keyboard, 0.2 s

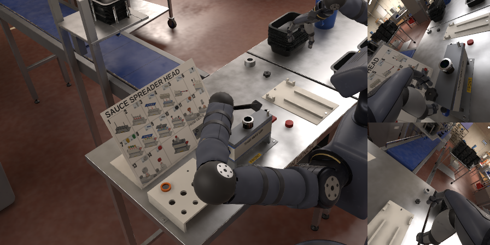R 380 825 1374, 0 100 0, -67 0 74, 71, tips 15 4 125, 24 90 125, 6 90 126, -10 40 66, -21 39 60. L 60 905 981, 1 100 -1, -3 -1 -100, 40, tips 15 -19 125, 24 -75 125, 6 -74 125, -10 -40 66, -21 -40 59. Base. Camera 1070, -6 66 75, 100 9 0

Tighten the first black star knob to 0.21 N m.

R> x1 L> q17 x1
